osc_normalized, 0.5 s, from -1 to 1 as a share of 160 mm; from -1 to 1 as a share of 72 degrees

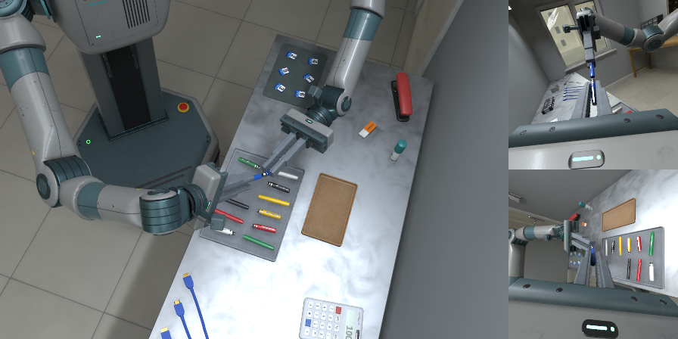R 656 96 245, -21 79 -58, 36 -49 -80, 11. L 632 176 198, 41 -91 -1, -89 -40 -21, 12. Camera 1089 -159 1263, -39 25 -89, 44 90 6

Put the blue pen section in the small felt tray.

[-0.004, 0.018, -0.011, 0.000, 0.000, 0.000, 0.98, 0.000, 0.000, 0.000, 0.000, 0.000, 0.000, 1.00]
